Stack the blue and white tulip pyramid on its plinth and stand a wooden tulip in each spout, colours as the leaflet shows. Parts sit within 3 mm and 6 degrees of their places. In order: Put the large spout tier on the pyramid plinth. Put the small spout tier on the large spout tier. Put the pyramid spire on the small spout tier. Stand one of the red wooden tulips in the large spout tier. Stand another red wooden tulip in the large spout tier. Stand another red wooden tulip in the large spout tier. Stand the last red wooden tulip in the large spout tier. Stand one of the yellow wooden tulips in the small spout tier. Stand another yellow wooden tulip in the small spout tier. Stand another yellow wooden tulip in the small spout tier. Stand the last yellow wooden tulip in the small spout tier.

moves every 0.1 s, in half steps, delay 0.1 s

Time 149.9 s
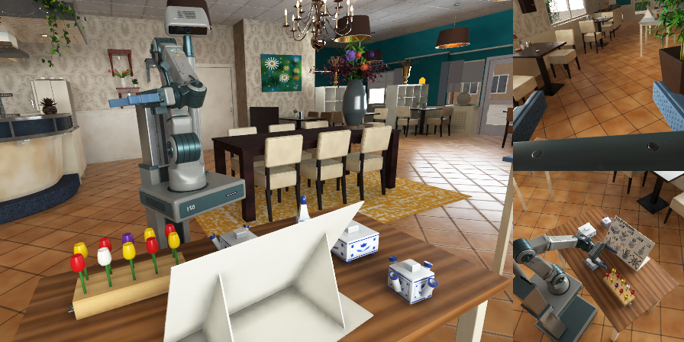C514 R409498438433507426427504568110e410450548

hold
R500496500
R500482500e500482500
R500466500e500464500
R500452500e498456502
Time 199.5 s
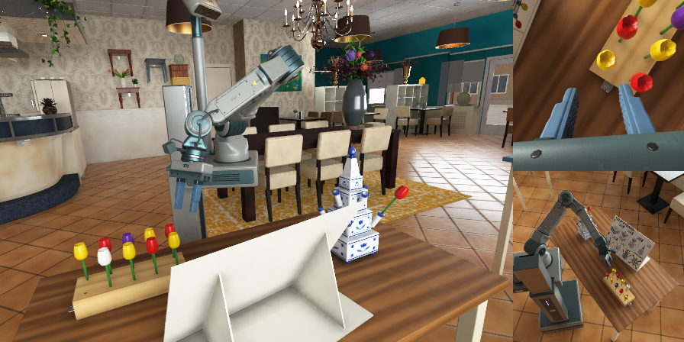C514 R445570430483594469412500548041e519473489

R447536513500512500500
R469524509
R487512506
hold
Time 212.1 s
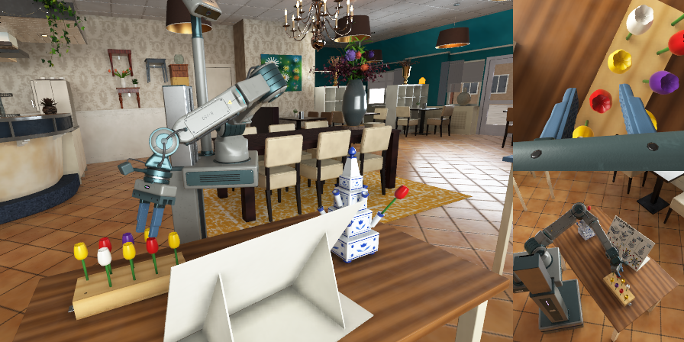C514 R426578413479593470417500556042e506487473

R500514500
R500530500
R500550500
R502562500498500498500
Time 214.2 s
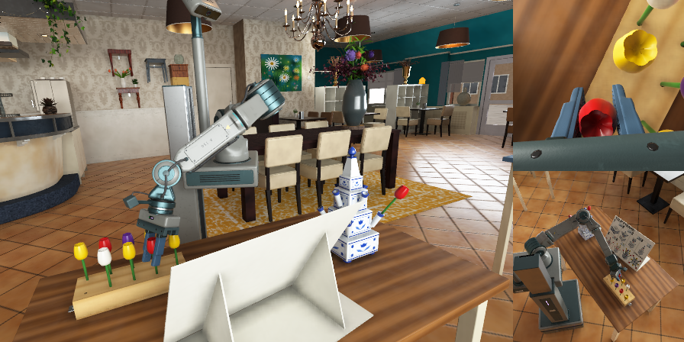C514 R426598413480593470417500556028e504499468

R500438500
R506428499500498500500
R533430492500490500500
R564442483500484500500
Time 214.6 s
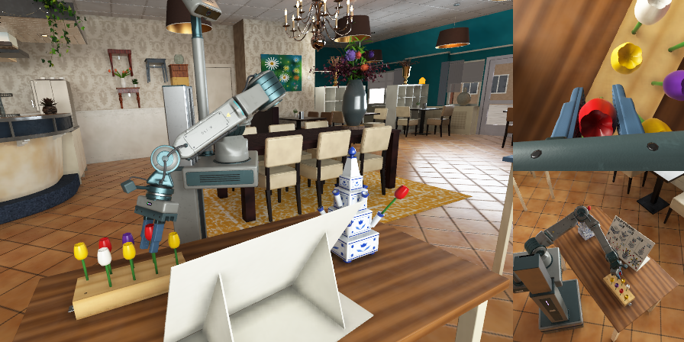C514 R426587413480593470417500556028e505492471

R591472474500478500500e550484532
R604500470500476500500
R613514475500472500500
R616510480500470500500
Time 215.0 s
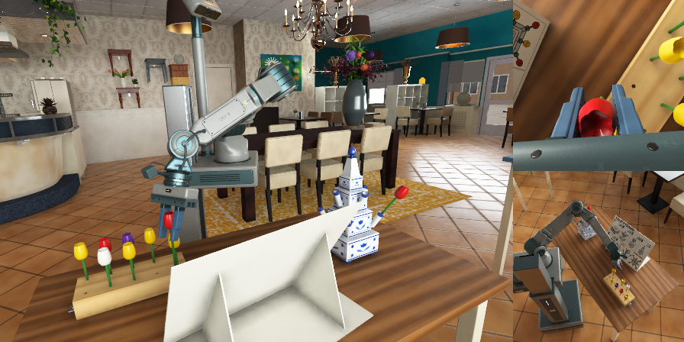C514 R443580408485593467410500543028e514487477

R616502488500468500500
R617496494500468500500
R617490498500466498500e544486543
R618486502500466498500
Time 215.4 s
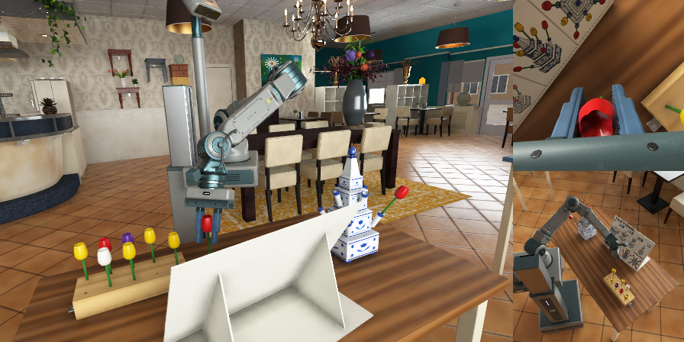C514 R468581405492593464402500522028e523485485

R617482506500466498500
R615480509502466498500
R612480511505464493500
R606478514510464488500
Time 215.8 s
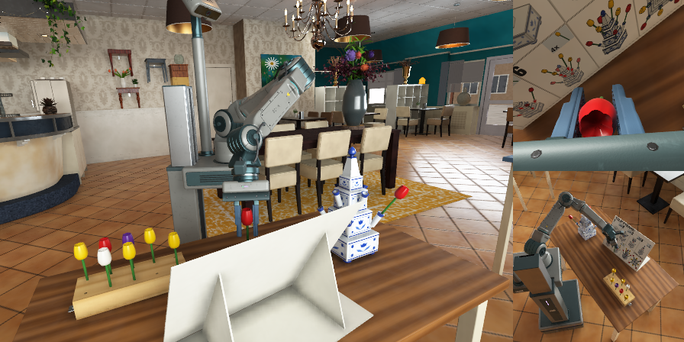C514 R493578407502593464400501497028e531481494

R598480516514468485500
R594480516517470483500
R590482517519470483500e493496493
R586480518521472482500
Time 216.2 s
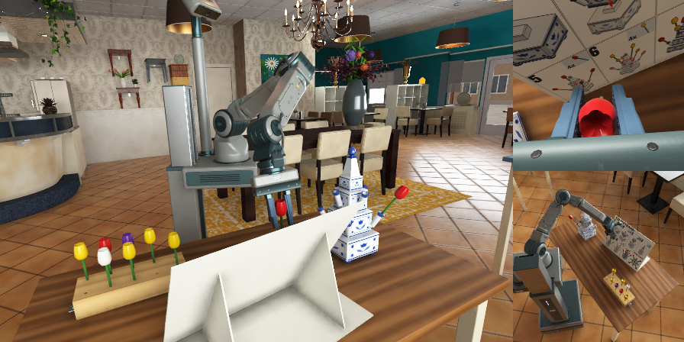C514 R514573410519595475404512473028e531477497

R587482520523472482500
R589480521525474481500
R593480523526474483500
R598480526524474486500
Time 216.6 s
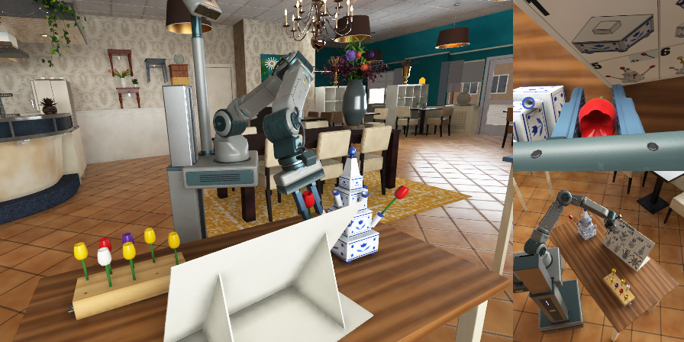C514 R533569414534594496414529458028e529477495

R595484535519476491500
R584488539513478494500
R563494534507484495500
R538496522504492497500
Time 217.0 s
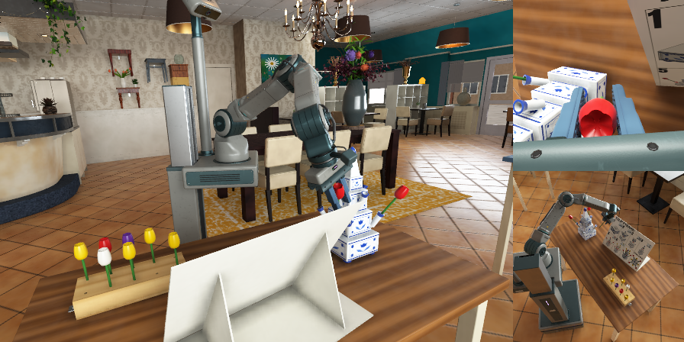C514 R552566421539591516425541448028e530480493

R516498509
hold
R500500500
hold
R502502502
R507508505500502498500
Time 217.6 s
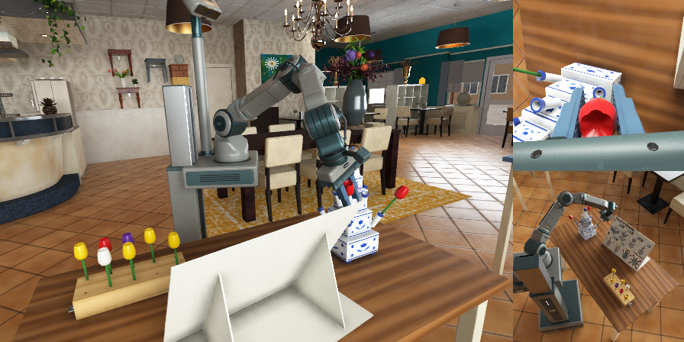C514 R557565424540590518428543446028e531480495

R512516508499502496500
R512524512
R509528517500500498500
R507534519
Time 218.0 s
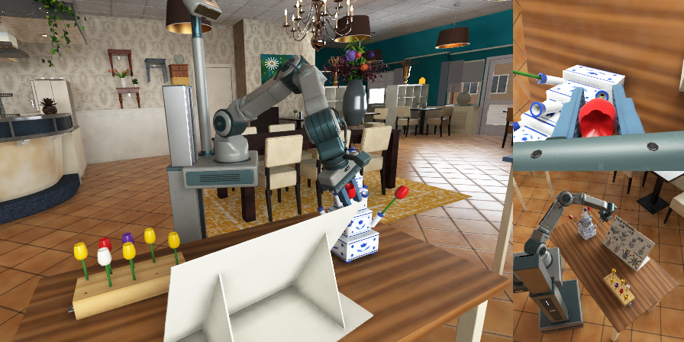C514 R559568426542589518428544447028e532481495

R508536521
R507532517
R504524513
R501512508
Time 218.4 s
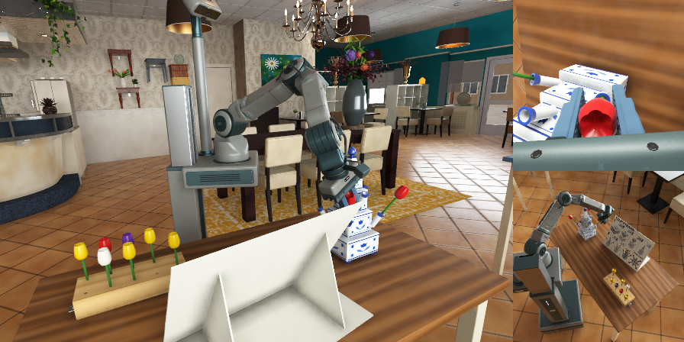C514 R561575429542589518428545447028e534482497

hold
hold
R500500500500500500526
hold
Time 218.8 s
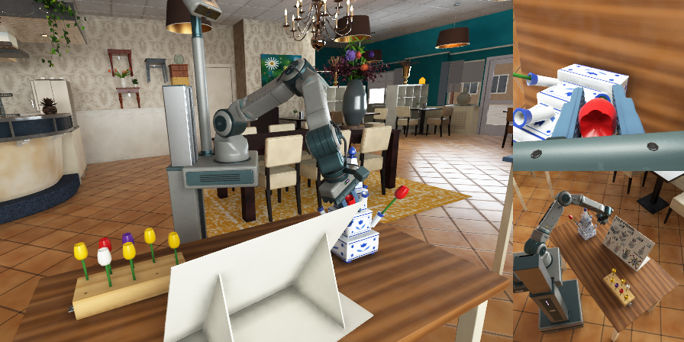C514 R561577430542589518428544447028e535483497

hold
hold
R498498500
R489486506
R473474511500502500500
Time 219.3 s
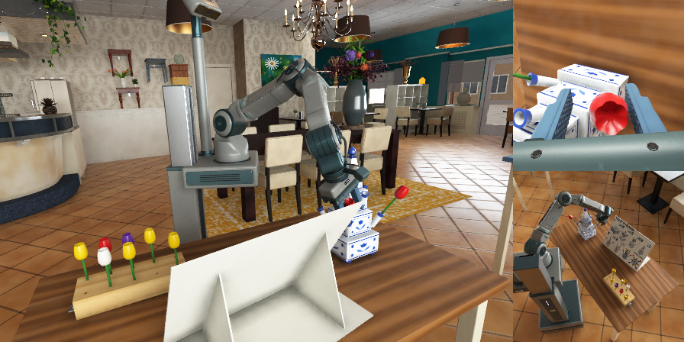C514 R561577430542589518428544447054e535483497

R443462510496508501500e491460520
R416462506494514503488
R396474499489520506500
R389488493485522509500
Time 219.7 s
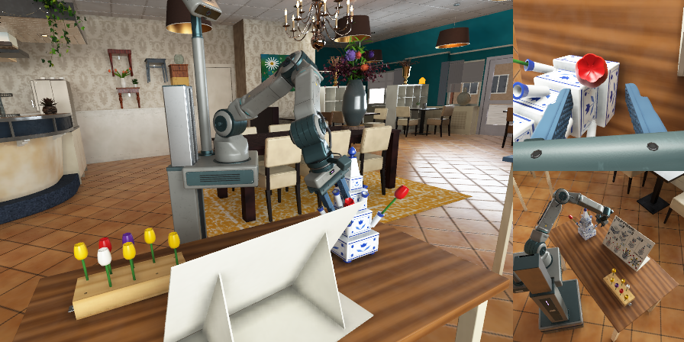C514 R550570432542590513425543450054e532475500

R388500487480526514500
R391506482478526516500
R395508481479528518500e502492512
R397510481479528518500e505498507
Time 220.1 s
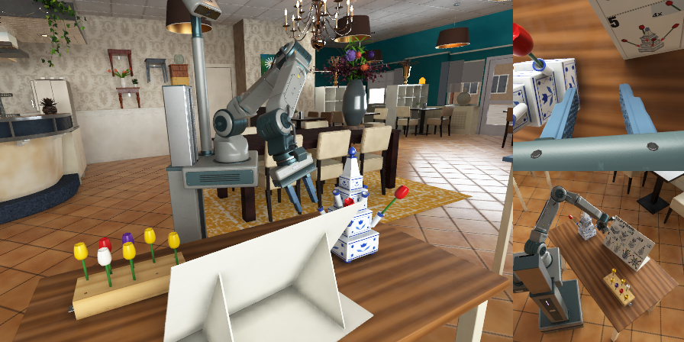C514 R527570430535593494414530460042e529468503

R400510483481528519500e505500505
R398506483481528519500e502504500
R394504484483530519500e501508496
R392502486485532517500e500510490
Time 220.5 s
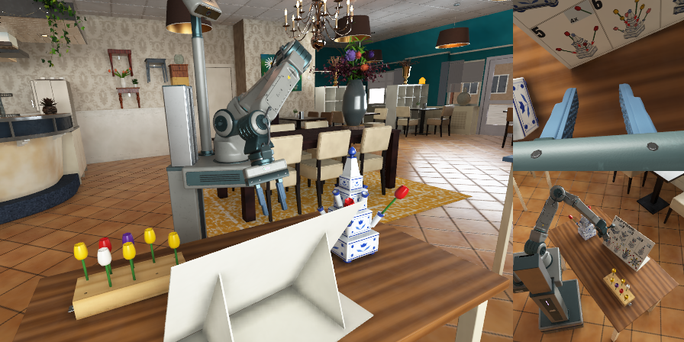C514 R505572426520595475404513476042e530468504

R388500487488532514500
R385498489492532514500
R381496490495532509500
R383494492499532504500e468514457
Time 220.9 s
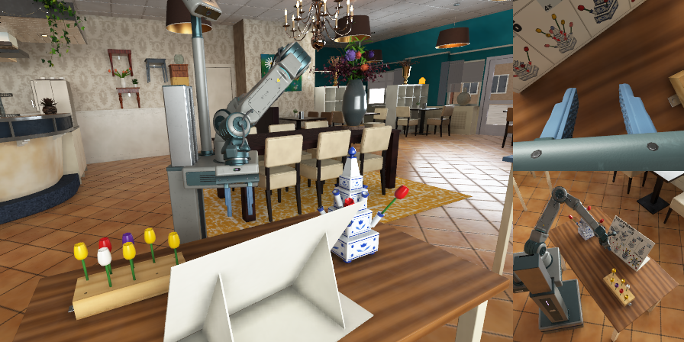C514 R481572423502593464400502498042e528469500

R383492494500532500500e464514453
R386490495500530500500e459514452
R386488495500530500500
R385490493500530500500
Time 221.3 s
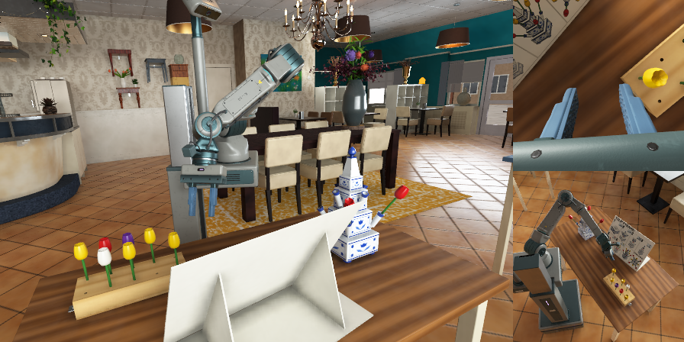C514 R457570421493593464402500521042e520472490

R385496493500528500500
R385498493500528502500
R385504493500526502500e443532451
R387510491500526500500e437538450
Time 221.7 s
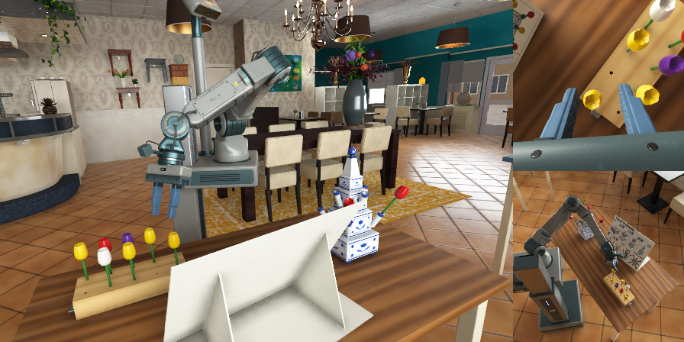C514 R433569419485593467409500541042e508475480

R387518489500524500500e431542451
R390524488498522500500
R401530489498518500500
R415532488500516500500
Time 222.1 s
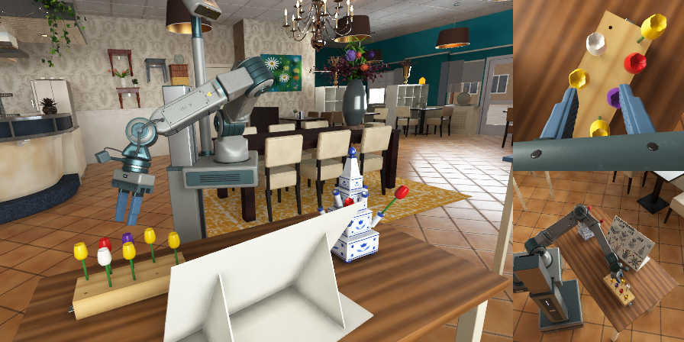C514 R409573417480593470417500556042e494484470

R439526490500512502500
R462516494
R484506499498502500500
hold
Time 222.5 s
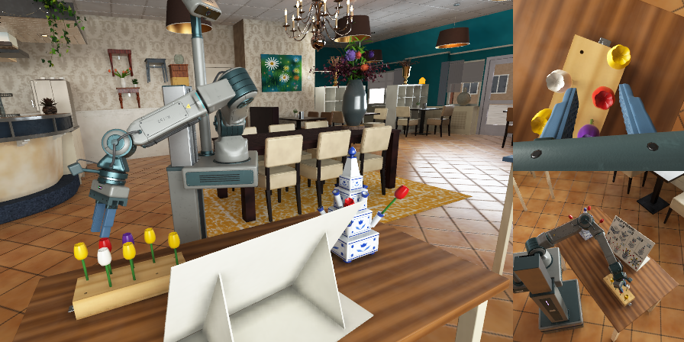C514 R395578414477593472423500563042e483491464

R500500500
hold
hold
hold
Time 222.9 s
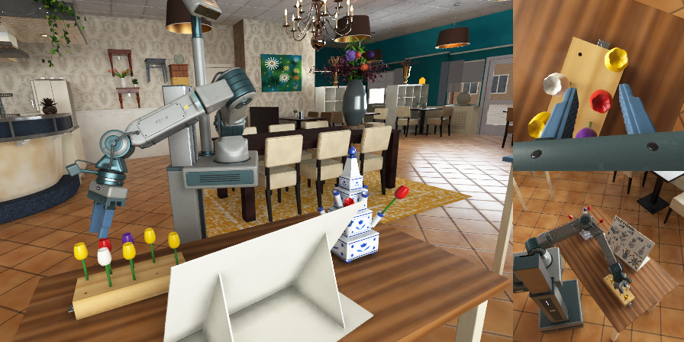C514 R394578414477593471423500564042e482491464

R500514500
R500530500
R500548500
R500560500
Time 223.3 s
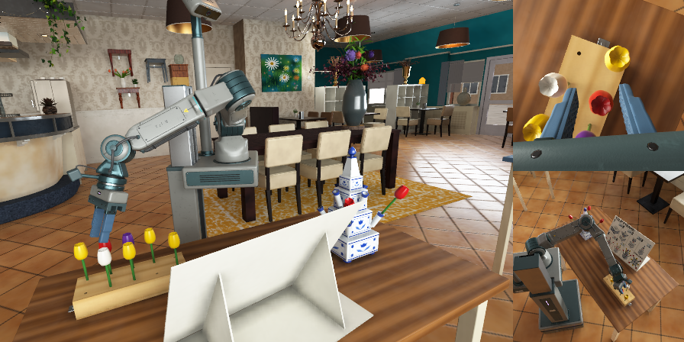C514 R394582414477593471423500564042e482492464

R500564500e496546487
R500562500e496542489
R502546500
R500530500
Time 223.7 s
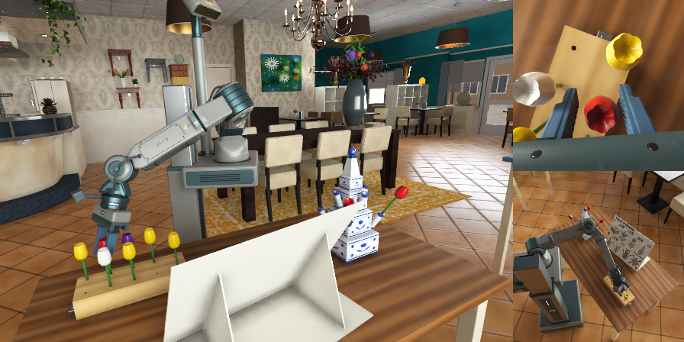C514 R394595414477593472423500564042e481500461

R500514500
hold
hold
R500498502500500500479
